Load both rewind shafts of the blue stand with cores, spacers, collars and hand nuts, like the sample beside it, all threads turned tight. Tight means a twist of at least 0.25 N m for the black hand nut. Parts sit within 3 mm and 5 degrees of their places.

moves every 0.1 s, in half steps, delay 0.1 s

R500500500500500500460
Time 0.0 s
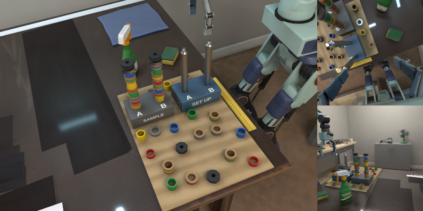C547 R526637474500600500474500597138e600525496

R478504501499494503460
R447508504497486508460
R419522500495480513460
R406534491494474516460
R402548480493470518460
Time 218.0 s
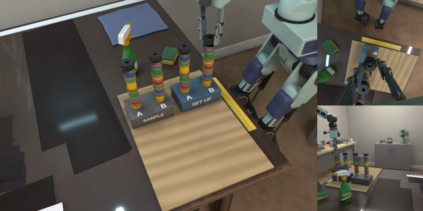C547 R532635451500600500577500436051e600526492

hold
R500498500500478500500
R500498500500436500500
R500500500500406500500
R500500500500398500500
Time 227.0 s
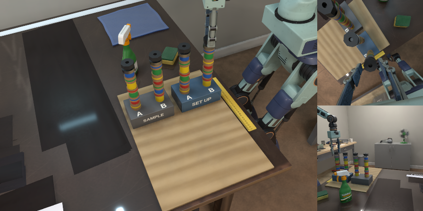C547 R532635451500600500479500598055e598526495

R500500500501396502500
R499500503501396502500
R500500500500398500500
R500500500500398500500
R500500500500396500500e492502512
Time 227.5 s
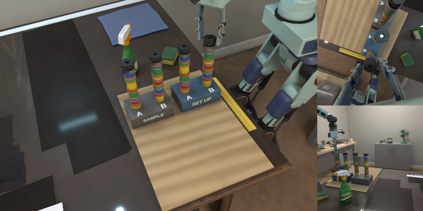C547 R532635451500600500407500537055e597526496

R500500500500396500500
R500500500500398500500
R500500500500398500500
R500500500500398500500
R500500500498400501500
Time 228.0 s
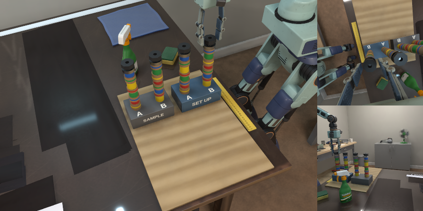C547 R532635451500600500424500435055e595527499

R500500500498398501500
R500500500501398502500
R500500500501398502500
R500500500500404500500
R500500500500442500500
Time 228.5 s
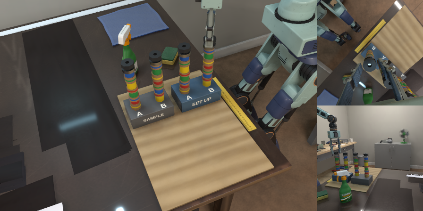C547 R532635451500600500500500400055e593527501

R500500500500480500500
hold
R500500500500500500460
R500500500500502500460
R500500500500502500460
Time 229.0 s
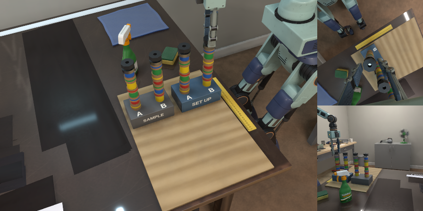C547 R532635451500600500509500400043e593527502

R500500500498500501460
R499500498500500500490
R499500498500500500490
R499500498498508501490
R499500498500544500500
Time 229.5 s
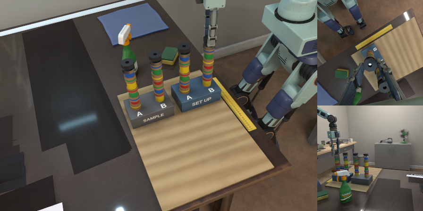C547 R532635452500600500501500400042e594527502

R499500498500582500500
R501500497500598500500
R501500497500602500500
R501500497500602500500
R499500498499606498500
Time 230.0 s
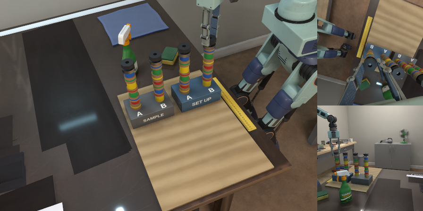C547 R532635452500600500427500432042e595527499

R498500496499604498500
R498500496500604500500
R498500496500602500500
R498500496499604498500
R498500496499604498500
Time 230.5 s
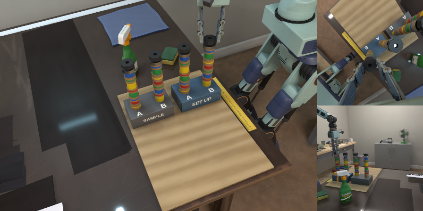C547 R532635452500600500403500523042e597526497

R498500496499604498500
R498500496499604498500
R497500497499602498500
R497500497497604499500
R497500497498604501500
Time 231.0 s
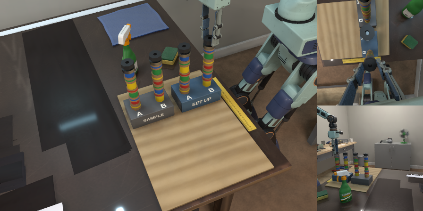C547 R533635452500600501474499597042e598526495

R497500497498606501500
R497500497498606501500
R497500497498604501500
R497500499498604501500
R497500499498604501500
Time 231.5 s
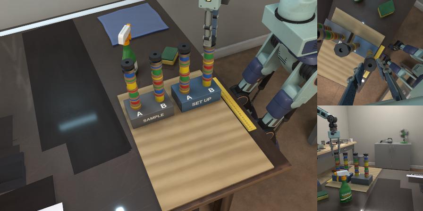C547 R532635451500600500559500581042e599526493

R497500499498604501500e499500503
R497500499498602501500
R497500499500604500500
R497500499500604500500
R498500501500602500500
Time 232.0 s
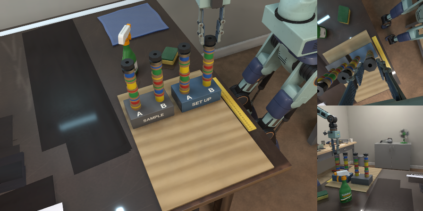C547 R532635451500600500600500496042e599526492

R498500501500604500500
R500500500500598500500
R500500500500560500500
hold
hold
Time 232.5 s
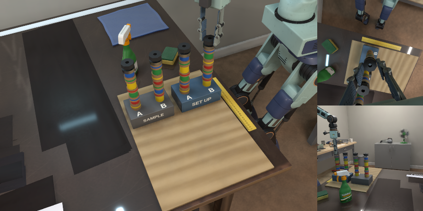C547 R532635451500600500576500435042e600526492

hold
R500500500500500500513
hold
hold
hold
R500500500500476500500
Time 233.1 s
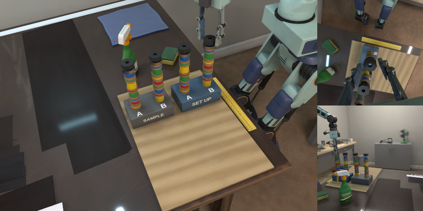C547 R532635451500600500576500435055e600526492

R500500500500434500500
R500500500500406500500
R500500500500398500500
R500500500500398500500
R500500500500400500500
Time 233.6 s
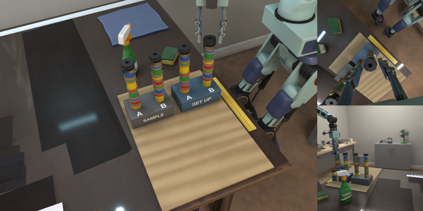C547 R532635451500600500600500501055e599526492

R500500500500396500500
R500500500500394500500
R500500500498396501500
R500500500498398501500
R500500500500398500500
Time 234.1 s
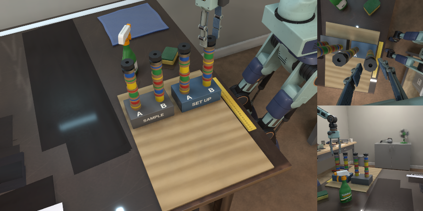C547 R532635451500600499554500584055e598526494

R500500500501398502500
R500500500501398502500
R500500500500398500500
R500500500500396500500
R498500501500398500500
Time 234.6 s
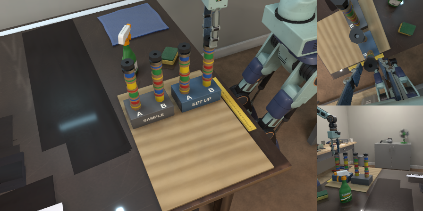C547 R532635451500600500452500588055e598526495

R500500500500396500500
R500500500500398500500e492502512
R500500500501398502500
R500500500501398502500
R502500499500396500500
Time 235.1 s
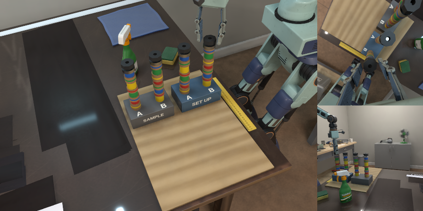C547 R532635451500600500402500519055e596527497

R500500500500396500500
R498500501500398500500
R500500500500398500500
R500500500500398500500
R500500500498398501500
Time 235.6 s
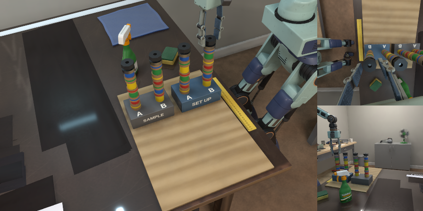C547 R532635451500600500438500422055e595527499

R500500500498398501500
R501500502501396502500
R500500500501420502500
R500500500500462500500
hold
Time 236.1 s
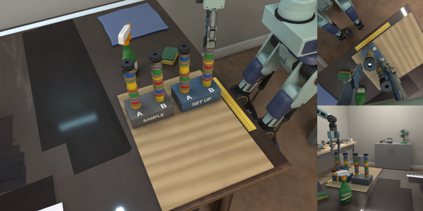C547 R532635451500600500507500400055e594527502

hold
R500500500500502500460
R500500500500500500460
R500500500500500500460
R500500500500500500460
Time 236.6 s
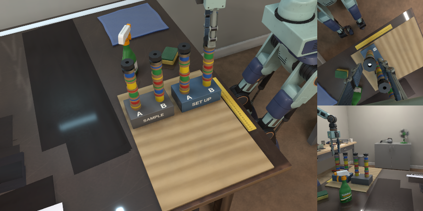C547 R532635451500600500509500400044e593527502

R499500498500500500490
R499500498500500500490
R499500498500524500490
R499500498500568500500
R499500498500598500500
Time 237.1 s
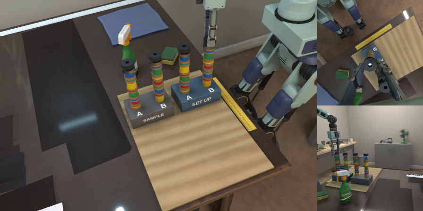C547 R532635452500600500494500400042e594527501

R501500497500606500500
R501500497499606498500
R501500497499608498500
R498500496500608500500
R498500496500606500500
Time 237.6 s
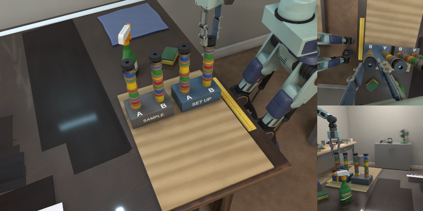C547 R532635452500600500413500451042e596527498

R498502496499608498500
R498502496499608498500
R498502496499610498500
R498502496499608498500
R498502496497606499500
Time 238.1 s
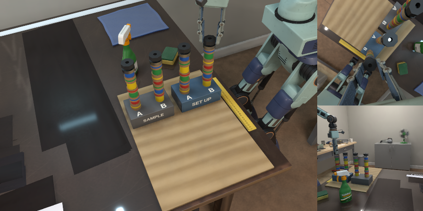C547 R532635452500600501412499548042e597526496

R497502497497606499500
R497502497497606499500
R497502497497610499500
R497502497497610499500
R497502497498608501500
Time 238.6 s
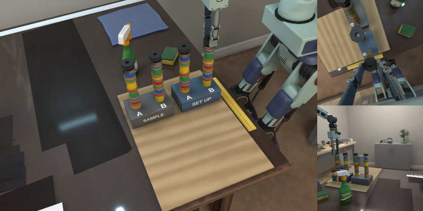C547 R533635452500600501495499600042e598526494

R497502499498606501500e501500502
R497502499498606501500
R497502499498608501500
R497502499498608501500
R497502499500606500500
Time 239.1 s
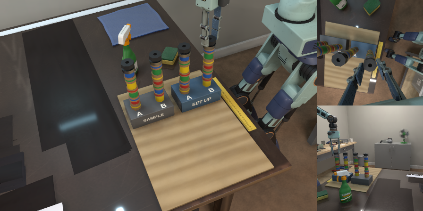C547 R532636451500600500588500548042e598526493

R497502499500606500500
R498502501500582500500
R498502501500538500500
R498502501500512500500
hold
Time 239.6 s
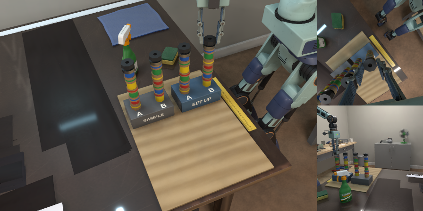C547 R532636451500600500600500494042e599526492

hold
R500502500500516500500
R500502500500528500500
R500502500500522500500
R500502500500512500500
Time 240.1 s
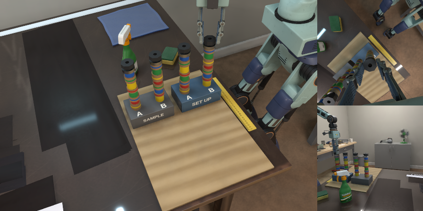C547 R532636451500600500599500483042e599526492

hold
hold
R500502500500504500526
hold
hold
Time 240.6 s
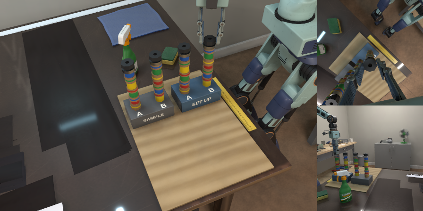C547 R532636451500600500598500481048e599526492

hold
hold
hold
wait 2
Re504500489
hold
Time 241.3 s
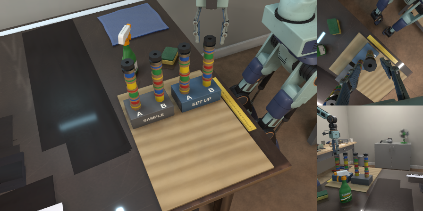C547 R532636451500600500598500480068e600526491

Re507500486
R498492501
R499470498
R501446502
R510426507
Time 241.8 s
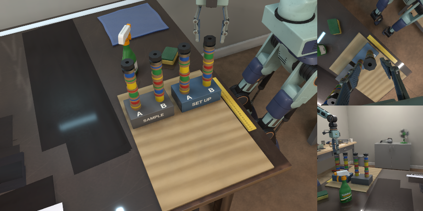C547 R532631451500600500598500480068e603525491

R520418511
R535422520
R546438526
R548460525
R537484519
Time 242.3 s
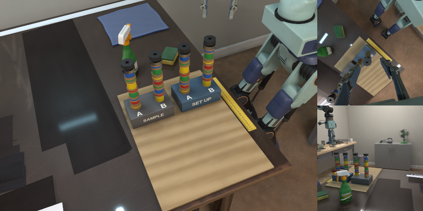C547 R542611457499600499598501480068e617523499

R519496509
hold
hold
hold
hold
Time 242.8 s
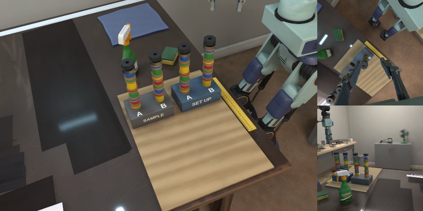C547 R544611458500600500598500480068e619523500

hold
hold
hold
hold
hold
